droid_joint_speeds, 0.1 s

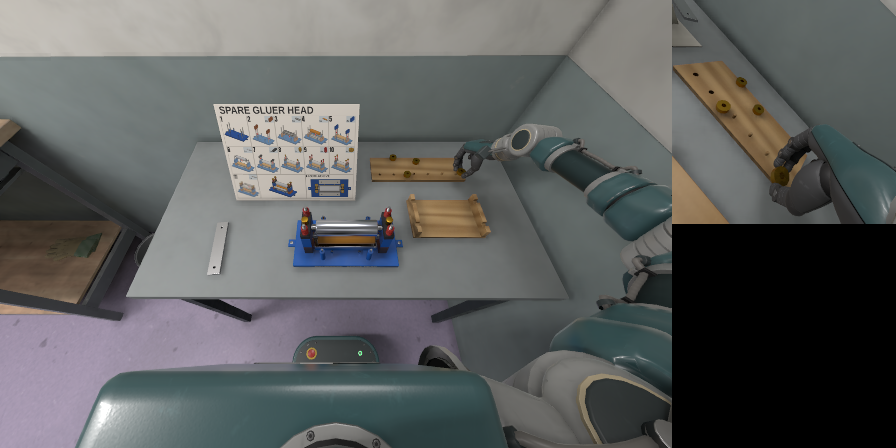R joints 70 63 -84 68 95 -39 -15, 635 -411 81, 0 0 -100, 97 26 0, 19, tips 15 29 124, 24 61 125, 6 64 126, -10 42 58, -22 41 53. Torso joints 717. Base. Head 0 60. Camera 121 -6 622, 50 0 -86, 0 -100 0

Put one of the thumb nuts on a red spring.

[0.00, 0.00, 0.00, -0.02, 0.03, 0.00, -0.03, 0.96, -0.002, -0.016, 0.002, 0.000, 0.000, 0.000, 0.000, 0.000, 0.000, 0.001, -0.004, 0.016, 0.000, 0.000, 0.009, 0.102, 0.000, 0.000, 0.00, 0.00, 0.00]
